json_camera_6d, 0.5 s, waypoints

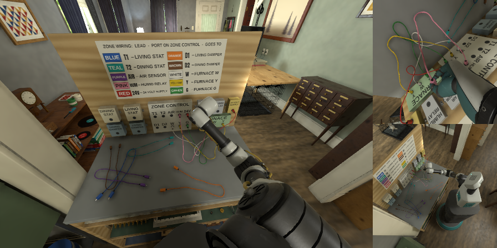R 136 -9 770, 59 7 80, -76 38 52, 0, tips 15 40 123, 17 62 125, 6 45 63, -10 43 56, -22 42 51. Base. Head -38 39. Camera 1554, 0 -77 -63
{"arm": {"position": [0.136, -0.009, 0.770], "rotation": [0.272, 0.920, -0.282, -0.760, 0.385, 0.523], "gripper": 0.000, "thumb": [0.015, 0.040, 0.123], "index": [0.017, 0.062, 0.125], "middle": [0.006, 0.045, 0.063], "ring": [-0.010, 0.043, 0.056], "little": [-0.022, 0.042, 0.051]}, "base": [0.000, 0.000, 0.000], "head": [-0.657, 0.682]}

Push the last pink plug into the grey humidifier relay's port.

{"arm": {"position": [0.201, -0.065, 0.833], "rotation": [0.520, 0.794, -0.315, -0.699, 0.607, 0.378], "gripper": 0.000, "thumb": [0.017, 0.055, 0.118], "index": [0.019, 0.045, 0.119], "middle": [0.006, 0.045, 0.062], "ring": [-0.010, 0.043, 0.055], "little": [-0.021, 0.041, 0.051]}, "base": [0.000, 0.000, 0.000], "head": [-0.658, 0.682]}
